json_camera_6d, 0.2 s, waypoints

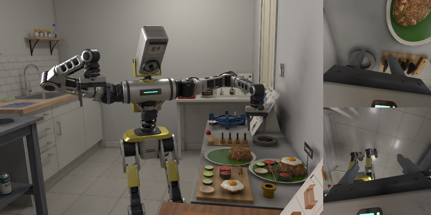R -300 -21 1258, 4 98 19, -97 8 -21, 110. L 505 113 1488, 4 98 19, -95 -2 32, 64. Base. Camera 534, -4 -98 -19
{"right": {"position": [-0.300, -0.021, 1.258], "rotation": [0.225, 0.178, -0.958, -0.973, 0.084, -0.213], "gripper": 0.110}, "left": {"position": [0.505, 0.113, 1.488], "rotation": [-0.314, 0.197, -0.929, -0.948, -0.020, 0.316], "gripper": 0.064}, "base": [0.000, 0.000, 0.000]}

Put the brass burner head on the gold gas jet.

{"right": {"position": [-0.300, -0.022, 1.258], "rotation": [0.225, 0.178, -0.958, -0.973, 0.083, -0.214], "gripper": 0.110}, "left": {"position": [0.505, 0.113, 1.488], "rotation": [-0.314, 0.196, -0.929, -0.948, -0.019, 0.317], "gripper": 0.064}, "base": [0.019, -0.001, -0.123]}
